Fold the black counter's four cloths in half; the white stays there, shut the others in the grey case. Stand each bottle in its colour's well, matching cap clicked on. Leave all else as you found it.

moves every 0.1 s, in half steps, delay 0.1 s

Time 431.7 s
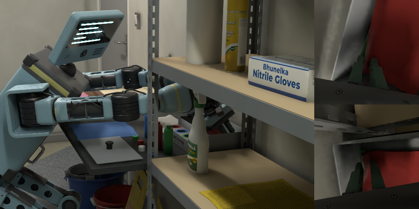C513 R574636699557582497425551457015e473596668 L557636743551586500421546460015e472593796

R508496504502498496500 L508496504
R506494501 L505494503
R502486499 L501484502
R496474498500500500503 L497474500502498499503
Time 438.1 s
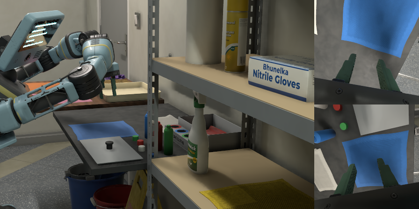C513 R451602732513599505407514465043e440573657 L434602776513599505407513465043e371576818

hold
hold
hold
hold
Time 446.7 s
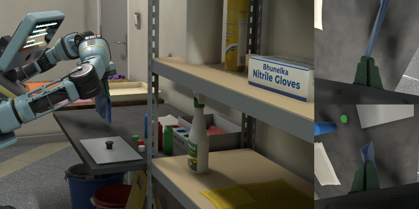C513 R449602739520598508409522465003e438571662 L433601783521597508409523466003e364578824

R489474532504500492500 L489474532502500493500
R489476532502500493500 L489476532503500495500e472488512
R493484521 L492484519502500496500e481490508
R498494507500500497500
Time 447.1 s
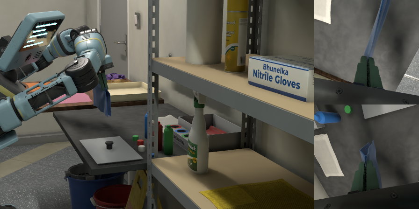C513 R447596745525596510410527466003e435568668 L430596790525596509410527466003e359576826

L500500500502500499500
hold
L500500500
hold
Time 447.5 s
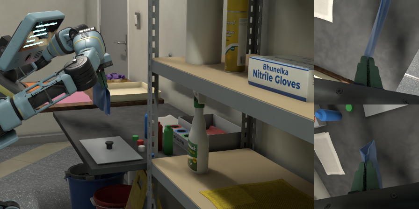C513 R447596746526596510410528466003e435567667 L430596790526596510410528466003e359576826

B501501499
B506504495
B513510488
B521516481
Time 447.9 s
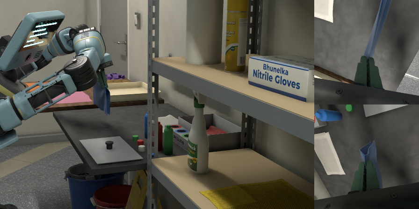C513 R448596746526596510410528467003e436567668 L432595790526596510410528467003e363576828

B529521474
L502502503 B536526468
B541529464
B545532461
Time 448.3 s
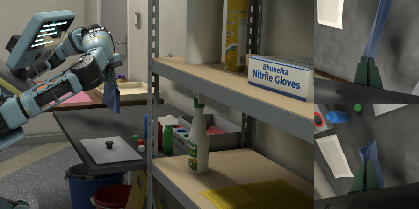C513 R461596748527596507407528474003e444568672 L449596794527596508407528475003e386576838

B547533458
B548534457
B547533458
B545531460
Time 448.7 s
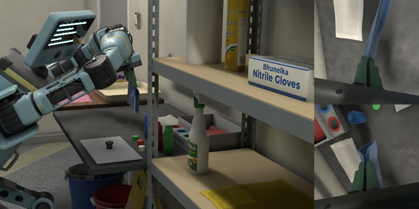C513 R482596750528596504405528486003e455568677 L476596797528596504405528486003e419576849

B541528464
B535525469
B528521474
B521516480
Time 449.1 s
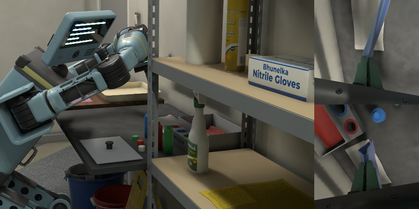C513 R500596750528596501404528496003e464568680 L498596797528596501404528496003e445576854

B513510488
B506504495
hold
hold
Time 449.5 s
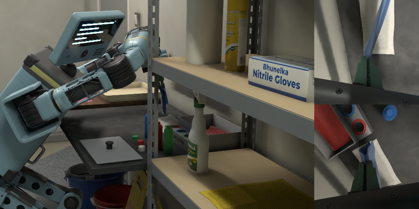C513 R505596749528596500404528499003e466568680 L505596796528596500404528499003e451576855

hold
hold
hold
hold
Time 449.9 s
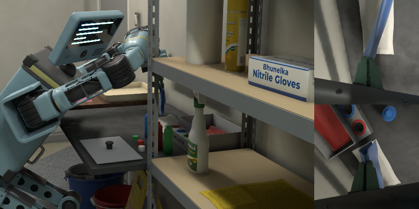C513 R505596749528596500404528499003e466568680 L504596796528596500404528499003e451576855

hold
hold
R521498475497496500500 L514498476500496500500
R544496452497492500500 L531496452500492497500
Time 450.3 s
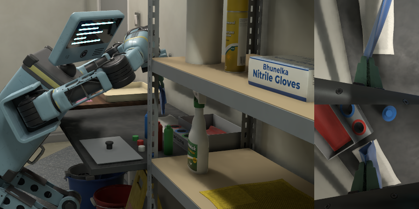C513 R505596749528596500404528498003e466568679 L505596796528596500404528499003e452575854

R554498439497492500500 L537498440502490499500
R552498443494492499500 L535498441500490497500
R547496447493490498500 L533496445500490497500
R546496445494490499500 L532496447500490497500
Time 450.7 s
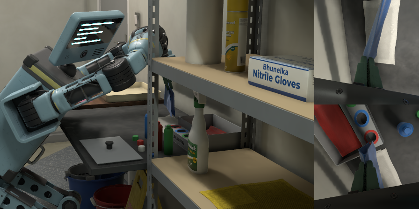C513 R516595737528596498404528491003e467570673 L512595784529596503405529492003e459573841

R546498445496490498500 L530498445500490497500
R544498447496492498500 L529498446500490497500
R541498449494490499500e498498484 L526498449500490497500
R540500448494490499500e498496484 L523498448500490497500
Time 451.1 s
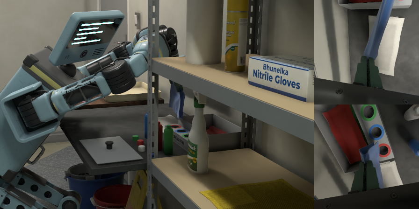C513 R525595725529596497405528483003e467570669 L518595772530595505406530485003e463571828

R539500446493492498500 L522500444499492496500
R539500443493492498500 L524500440496492495500
R539500443492492499500 L524500440495492497500
R542500441492494499500 L524500437495492497500
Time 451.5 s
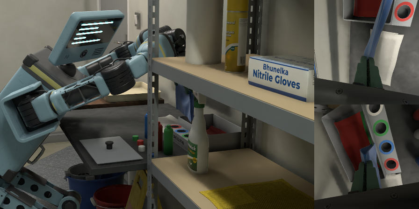C513 R534594713530595495407527476003e467571666 L523595760531595506408532478003e466570815

R541502439490494497500 L523502436496492495500
R539502440492492496500 L523502436496494495500
R536502443493492498500 L521502440495494494500
R533502448492492499500 L520502445495492494500
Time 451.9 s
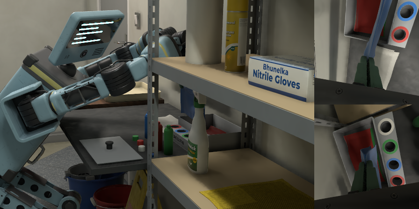C513 R542595701531595491409527469003e467572665 L528595746534594504410533473003e466570801

R529504456492492499500 L519502454495492497500
R526504462490492497500 L514502460495492497500
R519504472492494496500 L510504471495492497500
R511504481493494498500 L506504482495494497500
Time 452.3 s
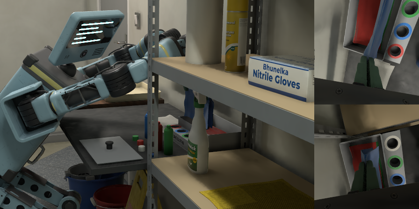C513 R548596691532594487411525462003e467573665 L532595736536593503413535466003e465570790

R505508491496496501500 L504510492496496501500
R500516497497500502500 L502518499497498505500
R500526500497502505500 L498526501496500508500
R499530498e503504498 L498528501497502510500
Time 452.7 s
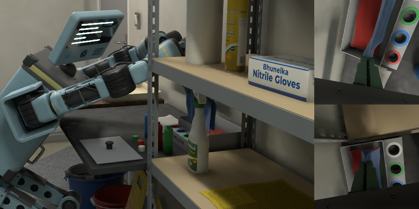C513 R549598690532594485411524460003e468574665 L532598734534594501413532463003e466572790

R496532498497500505500 L496532501501500507500
R492532496496502508500 L493534498502500506500
R491536495496502508500 L490534497502500506500
R489536496496502508500 L489536496502500506500
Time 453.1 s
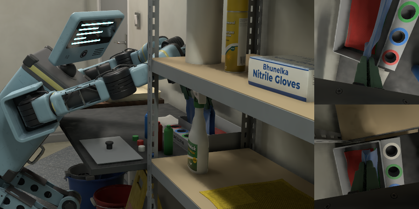C513 R548605689527595483410518461003e468576664 L531605734530596500411528464003e468576791

R489534496496502508500 L489534496503500507500
R492530496496502508500 L492530499
R502522499500502503500 L498522501503500500500
R508516504500500497500 L508518504503500498500
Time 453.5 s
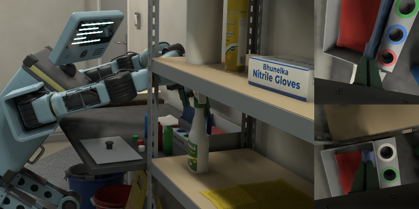C513 R546612689522596480408513462003e469579663 L529612733526597502410525464003e469579791

R515516506501498494500 L516514508503500495500
R521516507502498493500 L522514508502500493500
R525516508504498492500 L526516510501498492500
R527518509504496489500 L526520510501498489500
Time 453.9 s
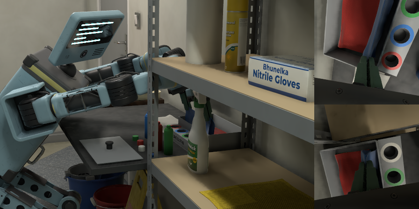C513 R550615690526595482409517461003e470582664 L533615734530595504411529465003e469581791

R529522510504496489500 L527522512500498487500
R532522511504496489500 L528522513500498487500
R532522511503496488500 L531522513498498488500
R530522509503498488500 L530522512498500488500
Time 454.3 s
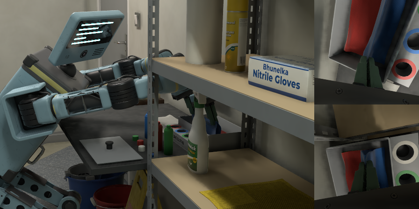C513 R556620692534593486412525459003e471585665 L539620737538592504414537464003e470583794

R529524510503498488500 L530522512500500490500
R529522510506496488500 L529522510497498493500
R527524509506496488500 L527522509495498494500
R526522507503496488500 L526522510497500493500
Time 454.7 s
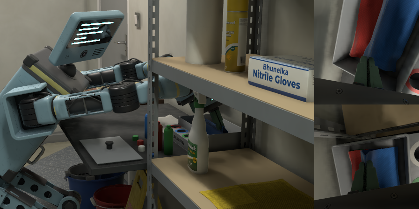C513 R562625695542590490416534458003e472589665 L545625739544590503417542462003e471587796

R525520508503496488500 L525522508497500493500
R523520510504498489500e503510500 L523520510497498493500
R521518507504498492500e502508503 L521516507496498495500
R518514506502498493500e501508504 L518516506498500497500
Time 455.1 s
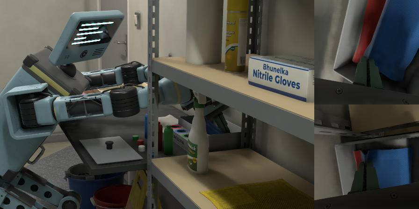C513 R567630697549587493420542458003e473592666 L551630741548588500420545461003e472590798

R515512506502498493500 L515514506
R514514504502498493500 L513514507500500497500
R514514504502498493500 L512510506
R512510503502500493500 L511508504499498498500
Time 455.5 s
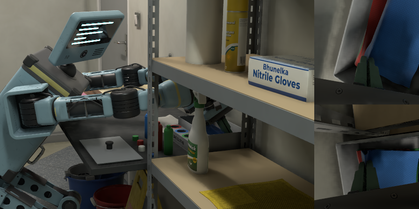C513 R570632698553585496422546457003e473594666 L554633742550587500420546461003e472592797

L507504502499498498500
L501502502
hold
hold
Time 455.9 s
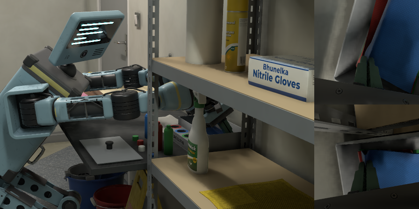C513 R572633698555584496423548458003e473594666 L555633742550586499421546460003e472592797

hold
R500500500500500500510 L500500500500500500510
R500500500500500500506 L500500500500500500506
hold
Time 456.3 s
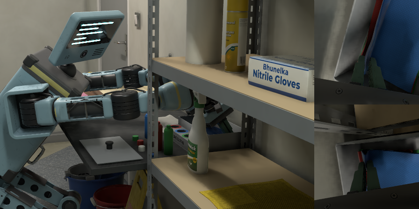C513 R572633698555584496423548458012e473594666 L555633742550586499421546460012e473592797

hold
R500500500500498500508 L500500500500500500508
hold
hold
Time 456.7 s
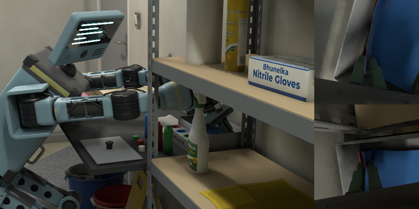C513 R572633698555584497424548457016e473594666 L555633742550586499421546460016e473592797

hold
hold
R501500502
hold
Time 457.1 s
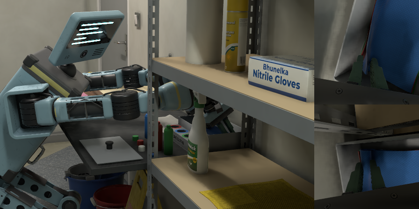C513 R572633698555584497424548457016e473594666 L555633742550586499421546460016e473592797

R504500502 L503498500
R507500502502500499500 L507498502502500499500
R508498504502500496500 L510498503
R510496503 L511496504
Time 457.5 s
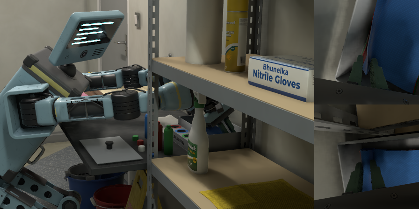C513 R573633699556583497424550457016e473595667 L556633743551586500421546460016e472592796

R510494503500500497500 L511494504499500498500
R508492504 L508492504500500497500
R504486502 L503486500
R498476501500500500503 L498476497500500500503
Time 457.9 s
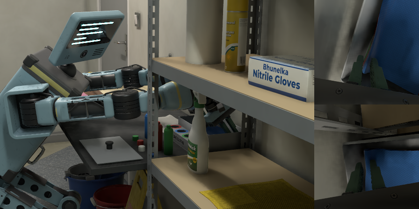C513 R575631699557582498425551457016e473594669 L558631744552586500422547460016e472592795

R493466498 L492466496
R488460494500500503505 L488460497500500500504
R481460492498502507500 L482460494500500503500
R475464492496502511505 L477464490498500507505
